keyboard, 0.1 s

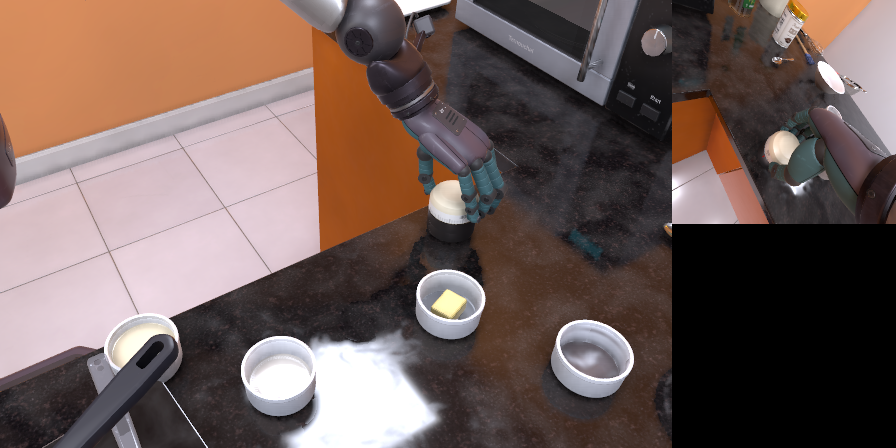R 144 519 603, 1 100 1, 90 0 -44, 53, tips 16 17 124, 21 85 127, 4 87 125, -13 82 122, -28 88 110. Camera 1433, -1 69 73, 100 1 0

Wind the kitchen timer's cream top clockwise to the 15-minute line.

> d1 e6 x15
